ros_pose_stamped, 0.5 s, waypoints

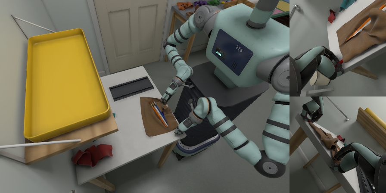R 347 -52 6, 39 15 -91, 85 32 42, 21, tips 13 24 104, 18 56 105, 4 59 105. L 367 143 -3, 0 0 -100, -98 -21 0, 0, tips 16 -31 90, 16 -45 91, 5 -38 53. Base. Camera 676 337 709, -26 -53 -80, -91 40 3
right_pose: {position: {x: 0.3470, y: -0.0521, z: 0.0057}, orientation: {x: 0.557, y: 0.802, z: 0.178, w: 0.122}}
right_gripper: {position: 0.0205}
right_thumb: {thumb_x: 0.0128, thumb_y: 0.0242, thumb_z: 0.1038}
right_index: {index_x: 0.0177, index_y: 0.0558, index_z: 0.1050}
right_middle: {middle_x: 0.0037, middle_y: 0.0588, middle_z: 0.1049}
left_pose: {position: {x: 0.3671, y: 0.1425, z: -0.0028}, orientation: {x: 0.779, y: -0.627, z: 0.000, w: 0.001}}
left_gripper: {position: 0.0000}
left_thumb: {thumb_x: 0.0160, thumb_y: -0.0306, thumb_z: 0.0901}
left_index: {index_x: 0.0160, index_y: -0.0448, index_z: 0.0911}
left_middle: {middle_x: 0.0054, middle_y: -0.0377, middle_z: 0.0531}
base: {forward: 0.0000, left: 0.0000, turn_left: 0.000}

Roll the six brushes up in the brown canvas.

right_pose: {position: {x: 0.3488, y: -0.0507, z: 0.0086}, orientation: {x: 0.558, y: 0.802, z: 0.177, w: 0.122}}
right_gripper: {position: 0.0085}
right_thumb: {thumb_x: 0.0128, thumb_y: 0.0284, thumb_z: 0.1044}
right_index: {index_x: 0.0177, index_y: 0.0479, index_z: 0.1056}
right_middle: {middle_x: 0.0037, middle_y: 0.0503, middle_z: 0.1052}
left_pose: {position: {x: 0.3672, y: 0.1425, z: -0.0032}, orientation: {x: 0.779, y: -0.627, z: 0.000, w: 0.001}}
left_thumb: {thumb_x: 0.0189, thumb_y: -0.0380, thumb_z: 0.0875}
left_index: {index_x: 0.0176, index_y: -0.0366, index_z: 0.0857}
left_middle: {middle_x: 0.0054, middle_y: -0.0373, middle_z: 0.0534}
base: {forward: -0.0001, left: 0.0000, turn_left: 0.000}
